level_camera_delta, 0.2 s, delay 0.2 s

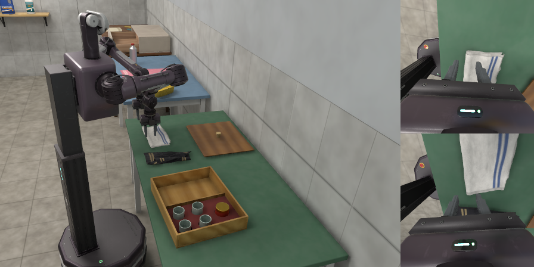R -247 943 1701, 0 100 1, 93 0 36, 41. L -327 942 1912, 0 100 1, 94 0 35, 41. Base. Camera 1027, 2 48 88, 100 -5 0

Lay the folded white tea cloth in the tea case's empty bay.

R503531494499500500500 L502533498499500500500 B500500500
